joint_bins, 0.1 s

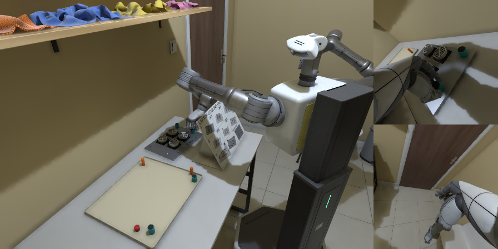R joints -15 84 51 129 89 -91 31, 427 -523 362, 0 0 -100, 100 0 0, 104, tips 9 -10 133, 25 112 135, 7 113 135, -11 113 131. L joints 93 41 -114 79 -93 85 -32, 623 250 39, 0 0 -100, 5 -100 0, 20, tips 15 -32 134, 26 -68 135, 6 -68 135, -11 -46 60. Torso joints 672. Base. Camera -539 856 819, 78 -38 -49, -46 -89 -5

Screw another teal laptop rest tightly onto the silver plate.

128 128 128 128 128 128 128 255 128 128 128 128 128 128 128 128 128 128 128 128 128 128 128 126 129 129 129 52 128 128 128 128 128 128 128 128 128 128 128 128 128 128 128 128
